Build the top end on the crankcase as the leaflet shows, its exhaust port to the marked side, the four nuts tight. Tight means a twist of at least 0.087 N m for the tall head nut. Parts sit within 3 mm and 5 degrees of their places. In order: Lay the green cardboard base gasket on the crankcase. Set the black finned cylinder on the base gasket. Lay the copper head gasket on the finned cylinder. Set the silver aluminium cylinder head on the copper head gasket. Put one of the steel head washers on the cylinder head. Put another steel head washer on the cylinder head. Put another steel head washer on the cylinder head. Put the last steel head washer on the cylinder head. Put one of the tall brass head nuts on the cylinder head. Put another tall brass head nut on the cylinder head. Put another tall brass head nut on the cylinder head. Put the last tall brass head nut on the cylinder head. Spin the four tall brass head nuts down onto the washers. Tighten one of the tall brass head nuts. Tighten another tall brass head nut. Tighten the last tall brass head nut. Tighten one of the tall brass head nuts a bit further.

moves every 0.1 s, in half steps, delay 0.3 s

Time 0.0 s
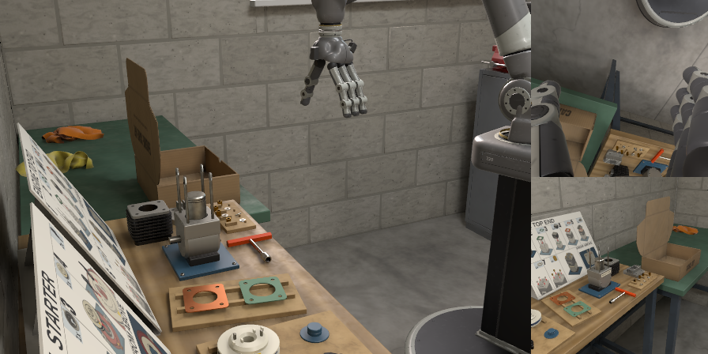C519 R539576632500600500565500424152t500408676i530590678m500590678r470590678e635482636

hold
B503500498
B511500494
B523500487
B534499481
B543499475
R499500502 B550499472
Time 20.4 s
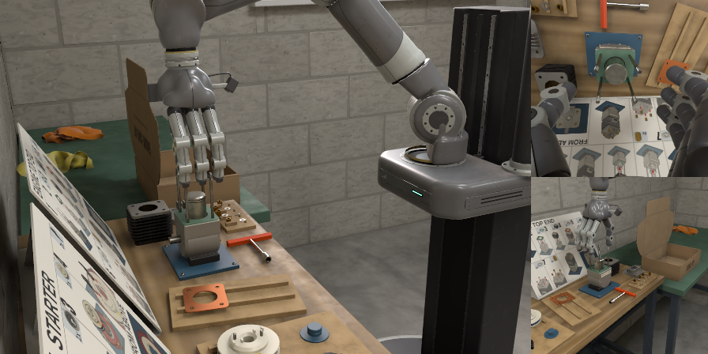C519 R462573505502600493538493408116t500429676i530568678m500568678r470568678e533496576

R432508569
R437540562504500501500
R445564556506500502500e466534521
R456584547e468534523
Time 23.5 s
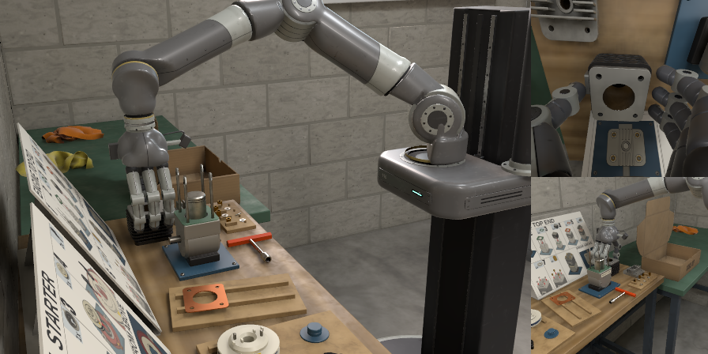C519 R435610532500600500539500408089t500443676i530555678m500555678r470555678e515515583

Rt500505500i500495500m500495500r500495500
Rt500505500i500495500m500495500r500495500
Rt500505500i500495500m500495500r500495500
Rt500501500i500495500m500495500r500495500
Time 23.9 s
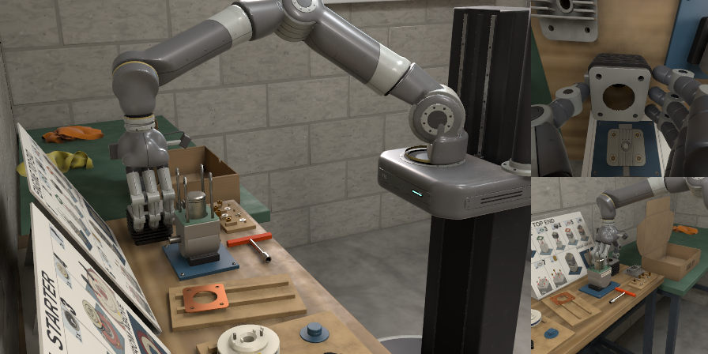C519 R435610532500600500539500408077t500449676i530548678m500549678r470548678e515515583

Rt500499500i500499500m500499500r500499500
Rt500508499i500497500m500497500r500497500
Rt500516498i500494499m500494499r500494499
Rt500522496i500490499m500490499r500490499
hold
R500498500t500521496i500488498m500488498r500488498
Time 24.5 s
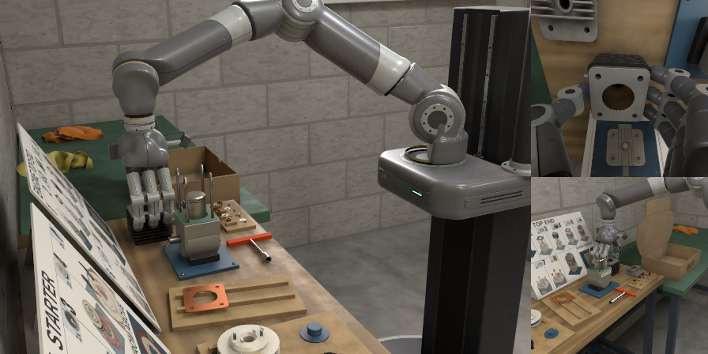C519 R435610532500600500539500408071t500451676i530545678m500545678r470545678e515515583

R500496500
R500490500
R500484500
R500474500
R502468501
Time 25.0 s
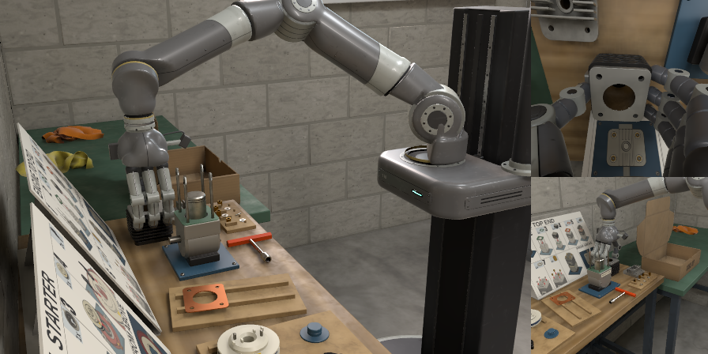C519 R434610532500600500539500408068t500453676i530544678m500545678r470545678e515515583

R502464501
R500468500
R501478498
R501486498
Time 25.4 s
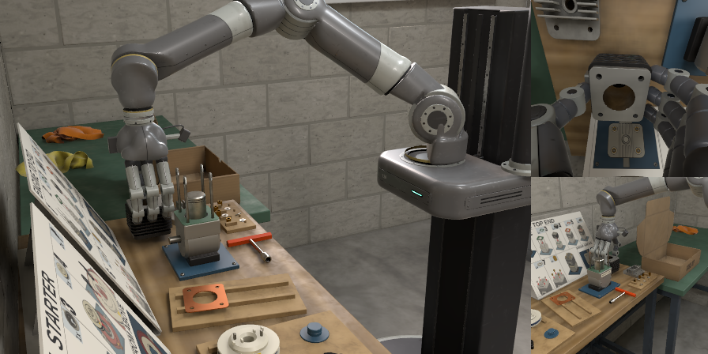C519 R435605532500600500539500408068t500453676i530544678m500544678r470545678e517512582

hold
hold
R501496503
hold
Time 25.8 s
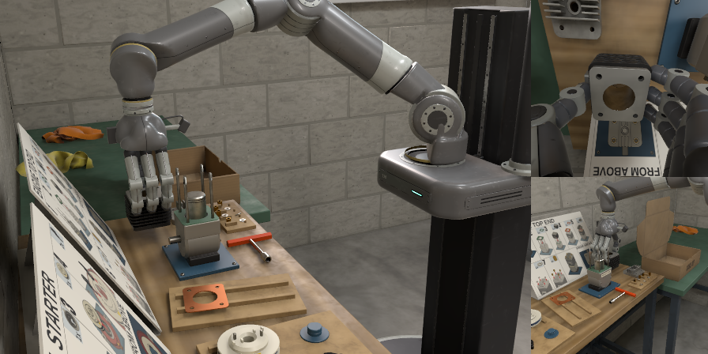C519 R434601532500600500539500408068t500453676i530544678m500544678r470545678e517512582

hold
hold
R501496498
hold
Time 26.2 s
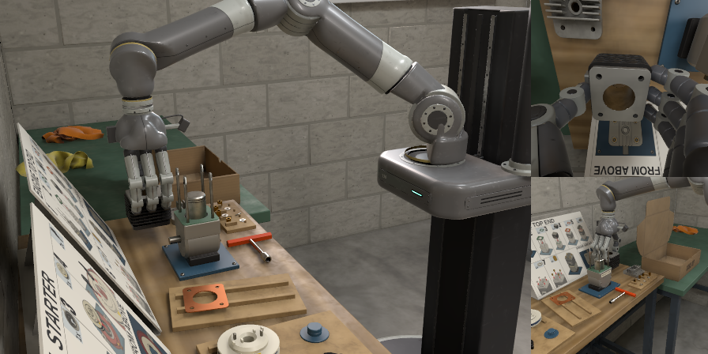C519 R434601532500600500539500408068t500453676i530544678m500544678r470545678e517511582

hold
R502494501
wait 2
R503484499500508500500e501500503
R503468499500518500500
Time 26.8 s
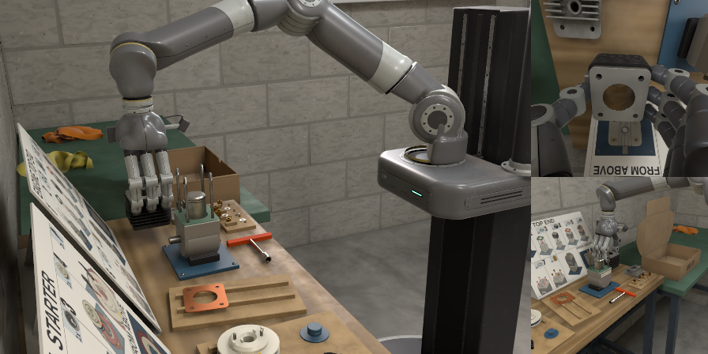C519 R434601532500600500539500408068t500453676i530544678m500544678r470545678e517511582

R505444497500530500500
R507422492500544500500
R512404487500556500500
R520396483500564500500
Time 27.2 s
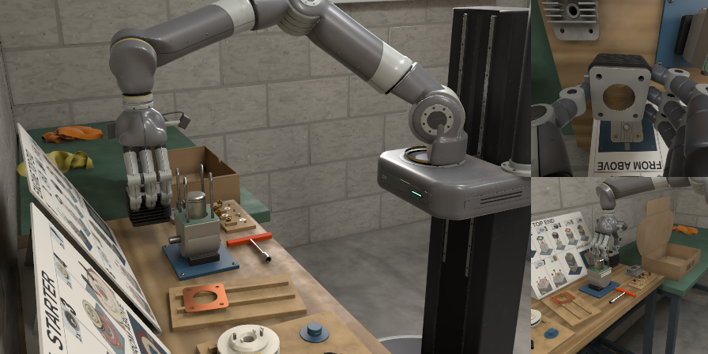C519 R435597532500600500529500404068t500453676i530544678m500544678r470545678e519510581

R529396475500568500500
R538402466500568500500
R547414456501566498500e533468475
R556428448501566498500e533470475
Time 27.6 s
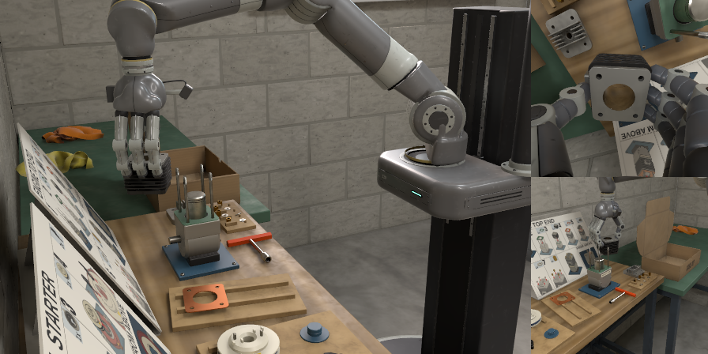C519 R438576528500600499484499401068t500453676i530544678m500544678r470544678e526502575

R562452442500566500500e539470475
R568474436500564500500
R562496442501558498500
R550510455501548498500
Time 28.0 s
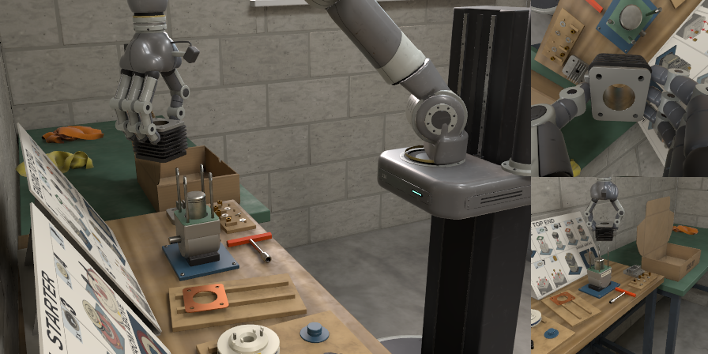C519 R447560520500600500442499419068t500453676i530544678m500544678r470544678e532496571

R532518472500534500500
R519514485498522499500
R508506494498510499500
hold
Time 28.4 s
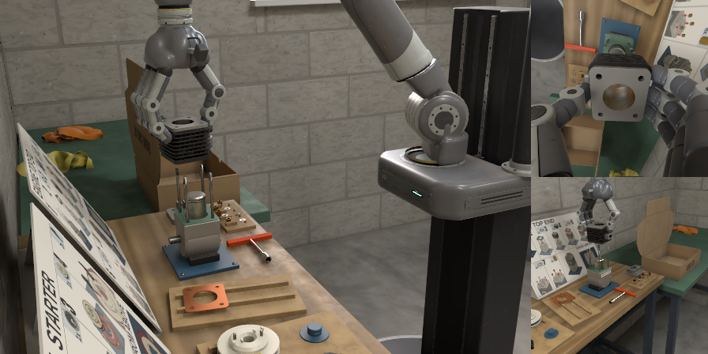C519 R462559506500600500411500455068t500453676i530544678m500544678r470544678e541490566

R502496501
hold
hold
hold
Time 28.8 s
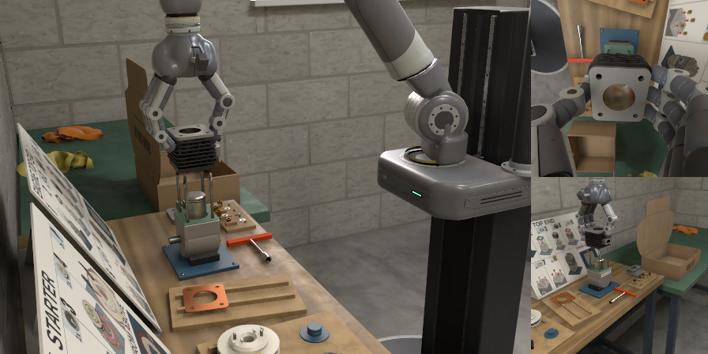C519 R463561505500600500408500461068t500453676i530544678m500544678r470544678e541490566

R500498500
R502500501
R501502503
R501504503
R502506501
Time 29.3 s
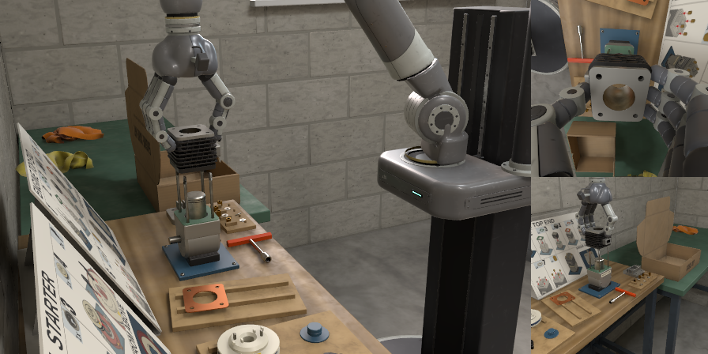C519 R463562505500600500408500461068t500453676i530544678m500544678r470544678e541490566

R502506501
R502504501
R500504500
R500502500
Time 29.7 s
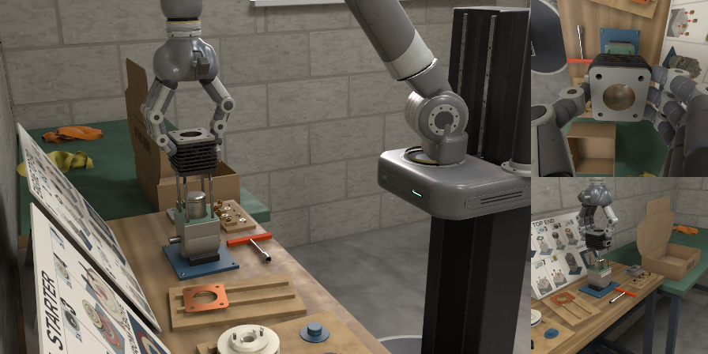C519 R463564505500600500408500461068t500453676i530544678m500544678r470544678e541490566

R502500501
R502498501
hold
hold
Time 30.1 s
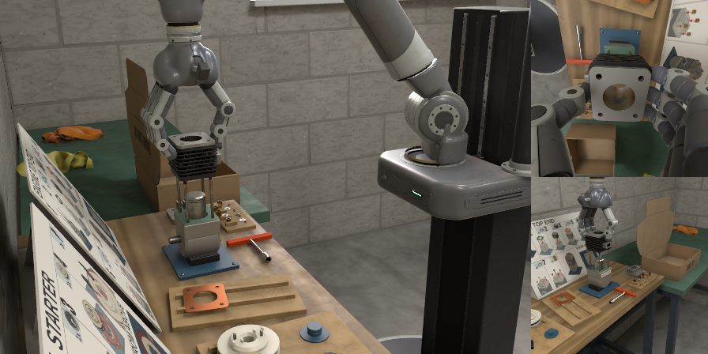C519 R463565505500600500408500461068t500453676i530544678m500544678r470544678e541490566

R500500500
R502508501
R502518501
R500528500
R500536500
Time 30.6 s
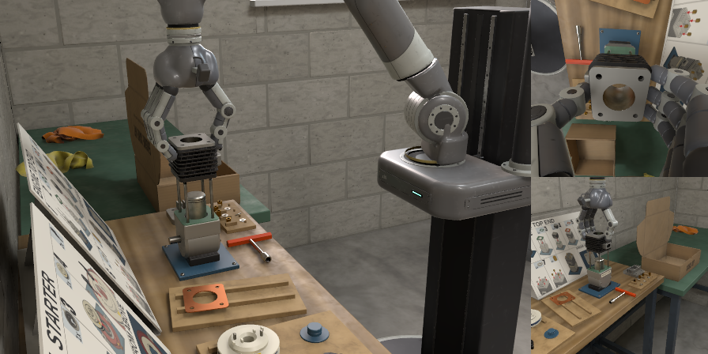C519 R463566505500600500408500461068t500453676i530544678m500544678r470544678e541490566

R500540500
R502540501
R502540501e489506509
R502534501
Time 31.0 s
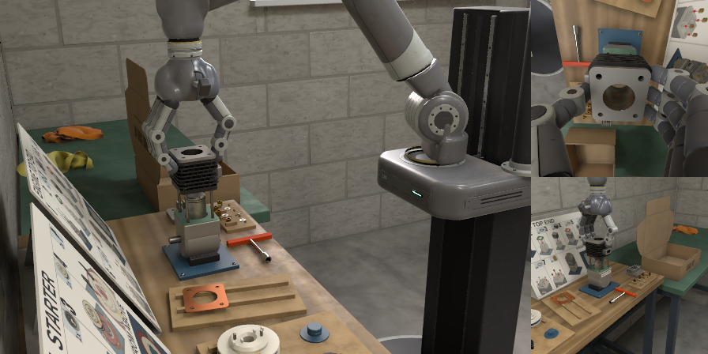C519 R463574505500600500408500461068t500453676i530544678m500544678r470544678e539491567

R500528500
R502518501
R502512501
R502504501
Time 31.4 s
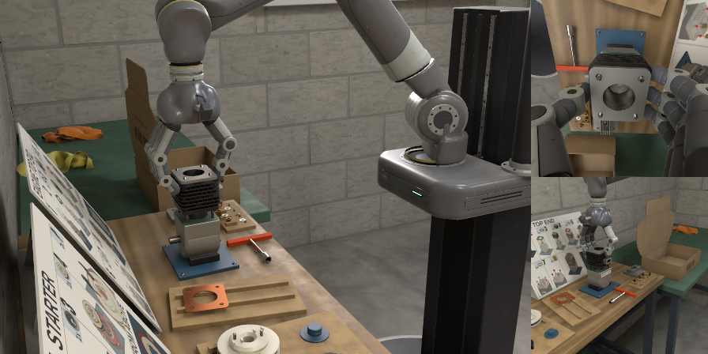C519 R463583505500600500408500461068t500453676i530544678m500544678r470544678e537493568

R500500500
hold
hold
R500502500t500510499i500494500m500494500r500494500
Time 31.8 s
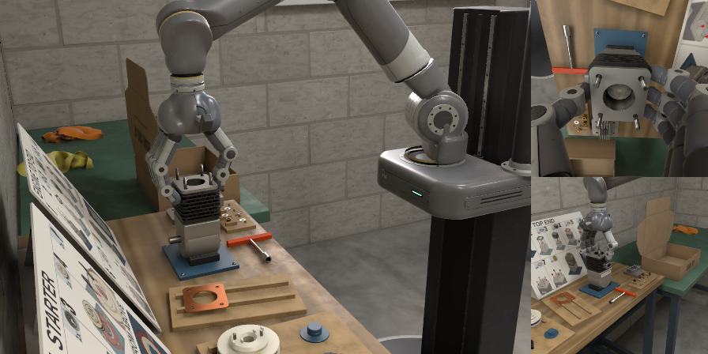C519 R463586505500600500408500461068t500453676i530544678m500544678r470544678e536493568

Rt500501500i500499500m500500501r500499500
Rt500499500i500502500m500502500r500502500
Rt500497500i500503500m500503500r500503500
Rt500497500i500504500m500504500r500504500
Rt500492500i500508500m500507500r500508500
Rt500492500i500508500m500508500r500508500
Rt500494500
hold
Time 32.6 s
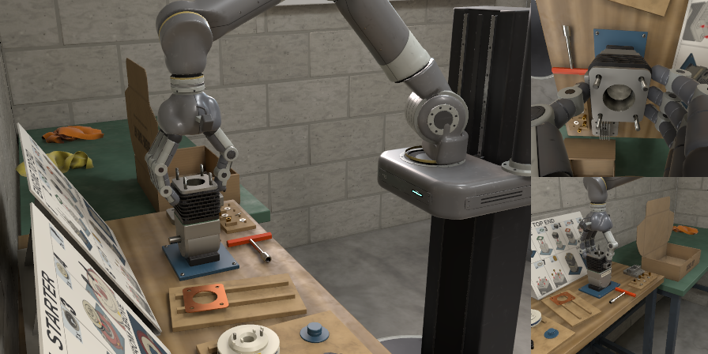C519 R463587505500600500408500461076t500449676i530548678m500548678r470548678e536493568

Rt500499500
hold
hold
R500496500
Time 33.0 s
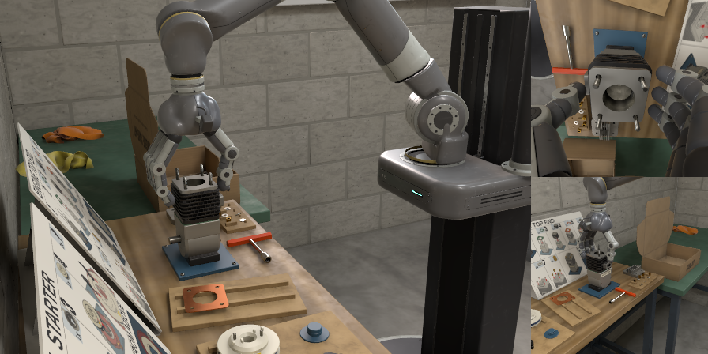C519 R463587505500600500408500461089t500443676i530555678m500555678r470555678e536493568

R500492500
R500484500
R503472499
R502454494
R503436484
R506432468500496500500
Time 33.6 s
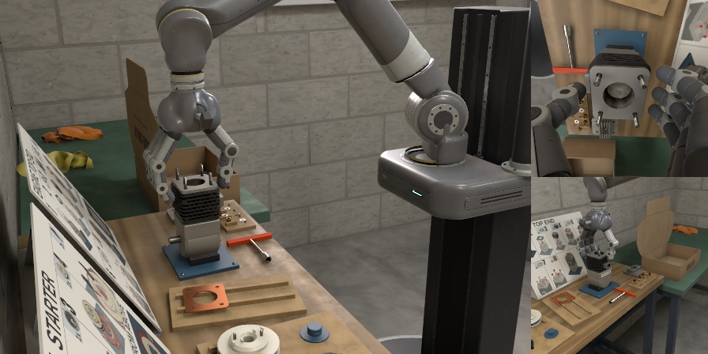C519 R463584505500600499408500461089t500443676i530555678m500555678r470555678e537492568

R510442449500486500500
R512470428500472500500
R514502414500456500500
R516530411500444500500
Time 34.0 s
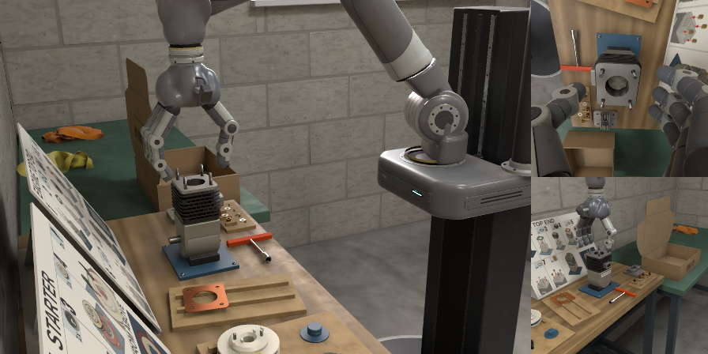C519 R465570500499600499409499459090t500443676i530555678m500555678r470555678e539492564

R515550412500436500500e460542460
R514564416500432500500
R514572423497432501500
R515578427497432501500
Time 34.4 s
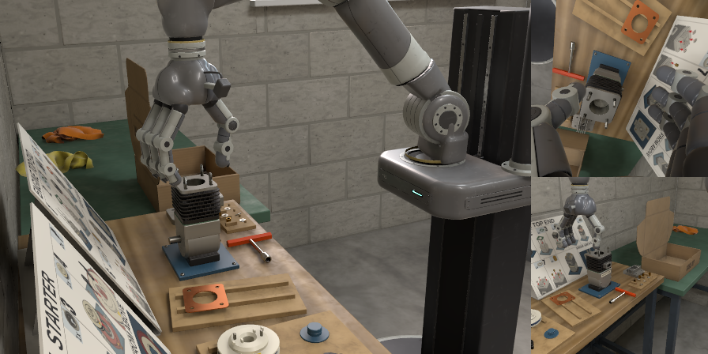C519 R468572481500600499430500429090t500443676i530555678m500555678r470555678e532499554

R512582435497430501500
R510582442497434501500
R507574456497444501500
R505558470497456501500
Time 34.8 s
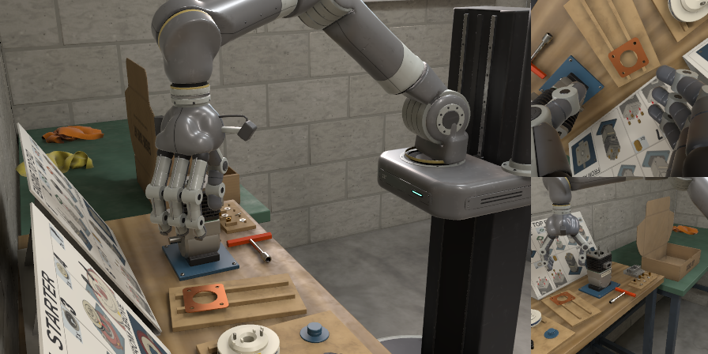C519 R471589464501600499477500403090t500443676i530555678m500555678r470555678e524510545

R503540482497472501500
R502522492497486501500e489512503
R501506498497494501500
hold
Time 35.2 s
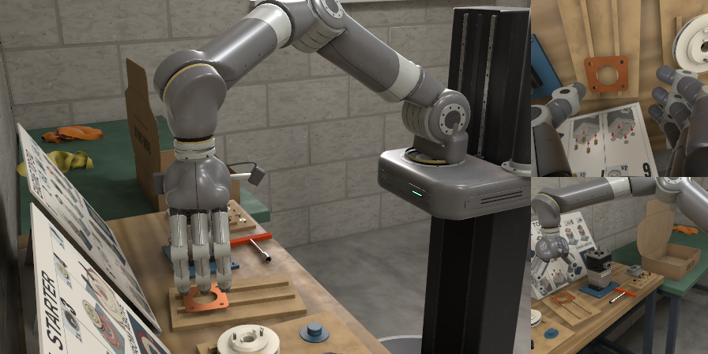C519 R472604455501600499517499401090t500443676i530555678m500555678r470555678e520517539

hold
R500500500
Rt500489500i500486500m500485500r500486500
Ri500488501m500487501r500488501
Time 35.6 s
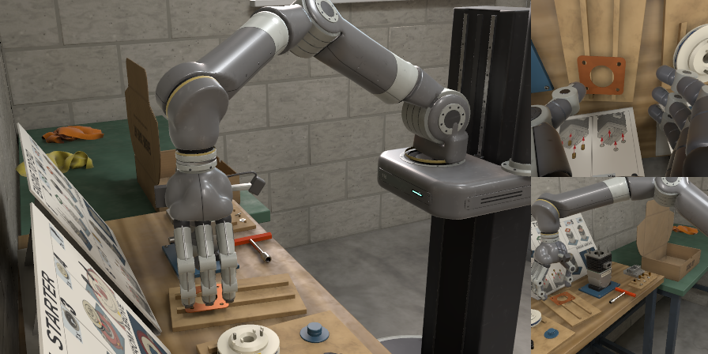C519 R473606454501600498521498402090t500443676i530555678m500555678r470555678e520518540

Rt500490501i500489501m500488501r500489501
Rt500492501i500490501m500489501r500490501
Rt500492500i500489500m500489500r500489500
Rt500492500i500489500m500488500r500489500
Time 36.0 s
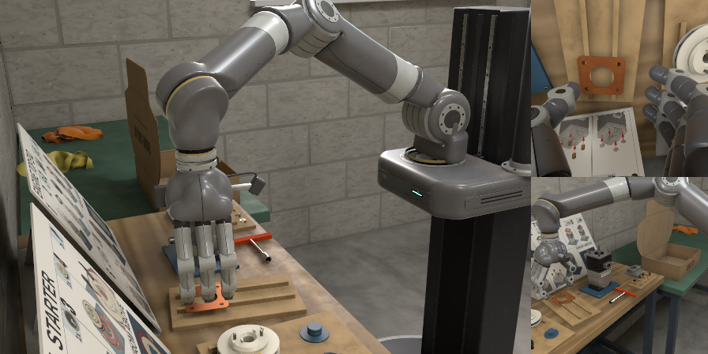C519 R473606454501600498521498402087t500433676i530544679m500543679r470544679e520518540

Rt500492499i500489499m500488499r500489499
Rt500492499i500489499m500488498r500489499
Rt500492499i500490499m500491499r500489499
Rt500493499
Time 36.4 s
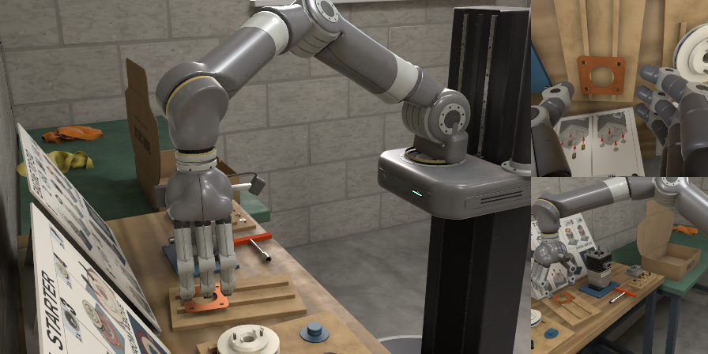C519 R473606454501600498521498402082t500424677i530531679m500529679r470531679e520518540

Rt500496500i500496500r500496500
Rt500498500
hold
R500502500t500497500
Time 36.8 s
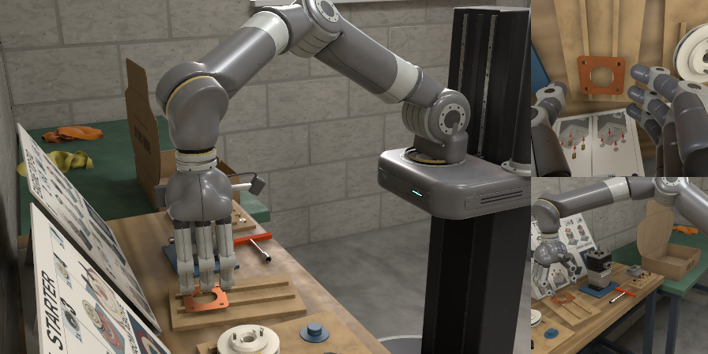C519 R473606454501600498521498402082t500415676i530521678m500521678r470521678e520518540

R500508500
R502516501
R502526501
R500532500
R500534500
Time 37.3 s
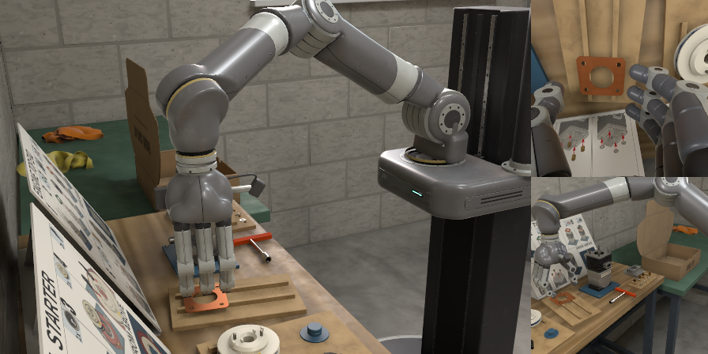C519 R473608454501600498521498402085t500412676i530521678m500520678r470520678e519519540

R500530500
R502522501
R500514500
R499508502
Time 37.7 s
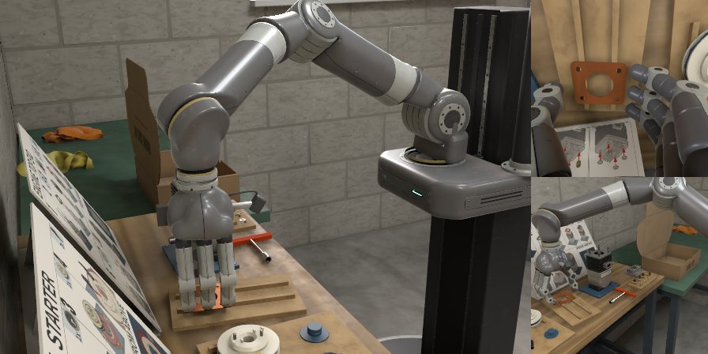C519 R473615454501600498521498402085t500412676i530521678m500520678r470520678e518521540

hold
R500500500
hold
hold
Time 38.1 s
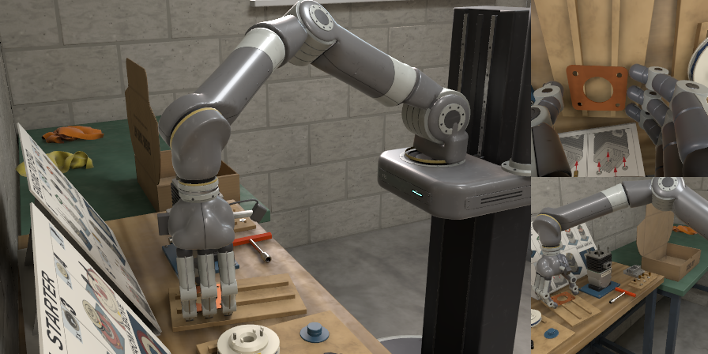C519 R473617454501600498521498402085t500412676i530521678m500520678r470520678e517522540

hold
Rt500506502
Rt500509503
Rt500510503
Rt500510503
Rt500510503
Rt500510502
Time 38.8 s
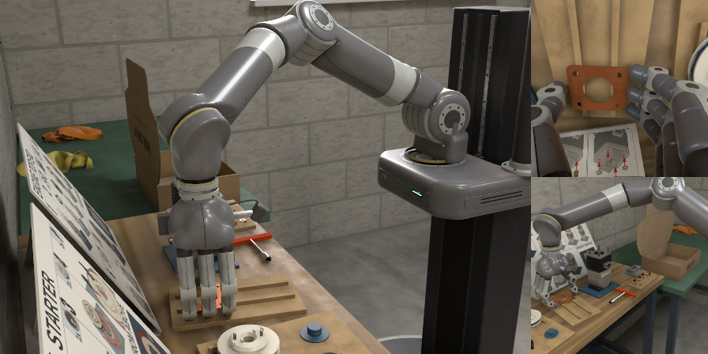C519 R473617454501600498521498402079t500418678i530521678m500520678r470520678e517522540

R500502500500500500500t500510502
Rt500510502
Rt500511502
Ri500499499m500499499r500499499
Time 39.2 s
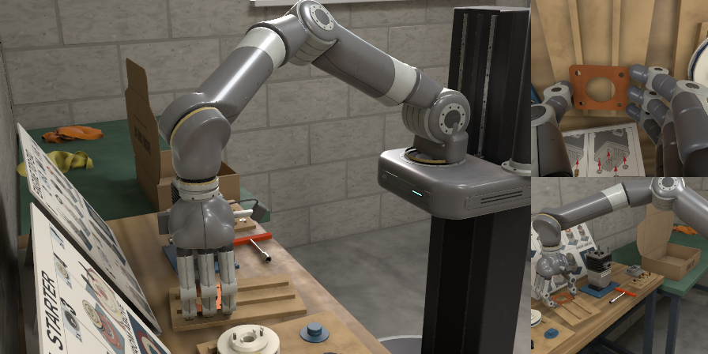C519 R473617454500600499521498402072t500425679i530521678m500521678r470521678e517522539

hold
Ri500498499r500497499
Ri500496499m500497499r500496499
R500502500i500495499m500495499r500495499
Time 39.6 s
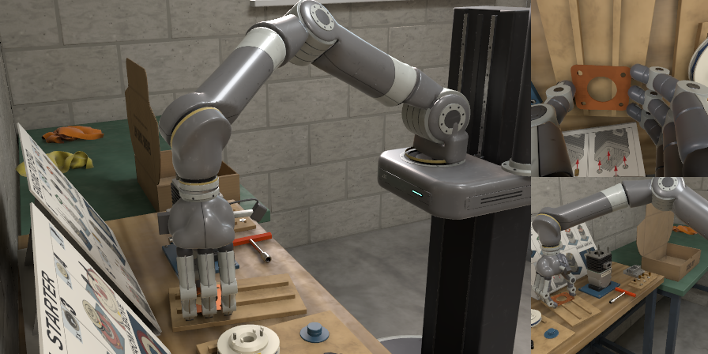C519 R473617454500600499521499402071t500427680i530522678m500522678r470522678e517522539

R500500500
R500494500
R500488500
R500482500i500501500m500501500r500501500
R500474500t500507501i500503501m500503501r500503501
R500472500t500507501i500503501m500503501r500503501
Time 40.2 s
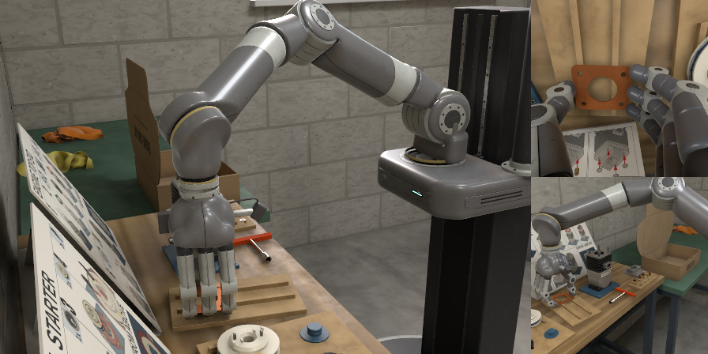C519 R473616454500600498521498402065t500431680i530519678m500519678r470519678e518521540

R500474500t500507501
R500482500t500507500i500499499m500499499r500499499
R500490500t500507501i500497499m500497499r500497499
R500496500t500507500i500495498m500495498r500495498
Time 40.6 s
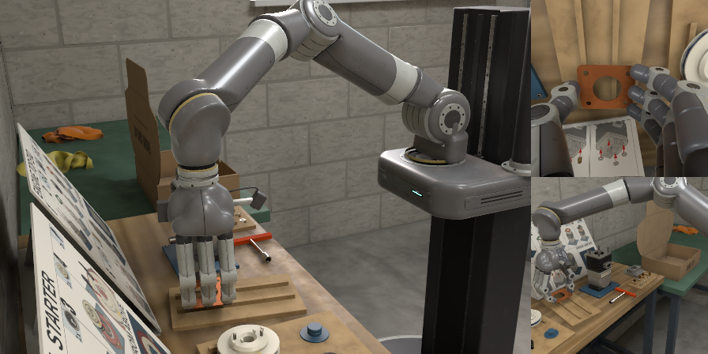C519 R473610454500600498521498402065t500435681i530523679m500523679r470523679e519519540

hold
hold
R499486502500498500500i500497499m500497499r500497499
R499470504
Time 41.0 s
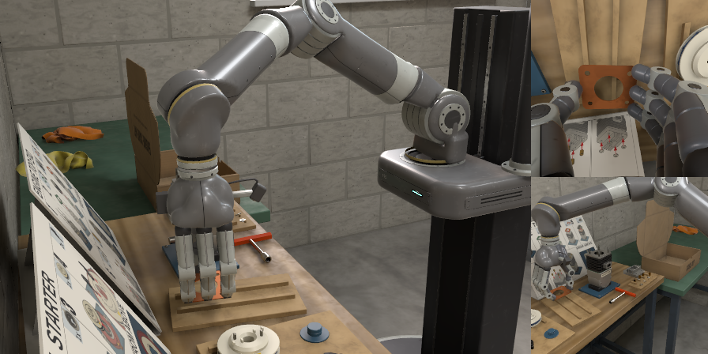C519 R473608454501600498521498402063t500436681i530523679m500523678r470523679e520518540

R500446508498496499500e507484513
R498424514498494499500e510476520
R495406523498494499500
R495400536497492497500
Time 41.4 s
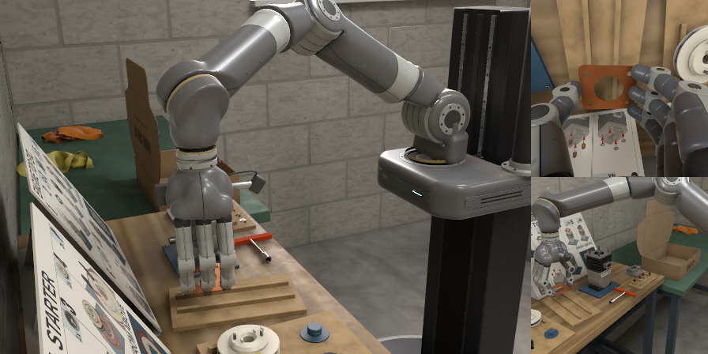C519 R473602455501600498523497403063t500437681i530523679m500523678r470523679e521516541

R492404552497492497500
R488414565498492499500
R487430582498492499500
R485448594497492497500
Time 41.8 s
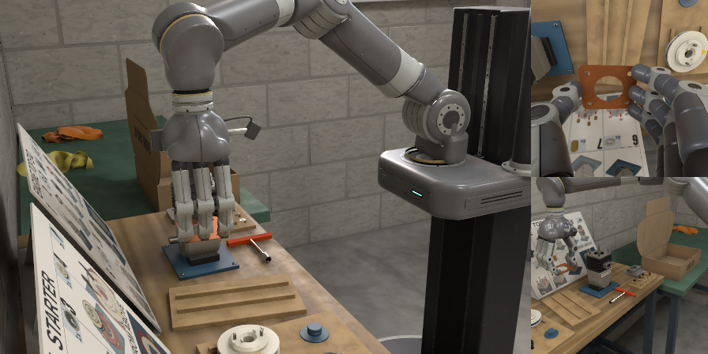C519 R471580463502600495528495404063t500437681i530523679m500523678r470523679e525507548

R482468603497492497500e516470574
R482488605499492497500e515476574
R485504596499494497500e514482563
R488514578499494497500
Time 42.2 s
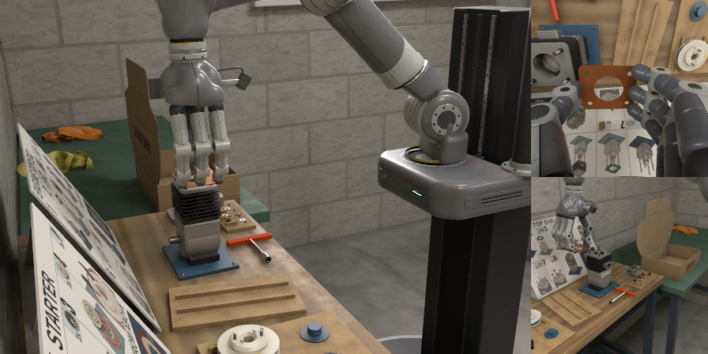C519 R468568483502600492534492406063t500437681i530523679m500523678r470523679e530498564

R491518554
R495516530501498498500
R498508512
R499502504
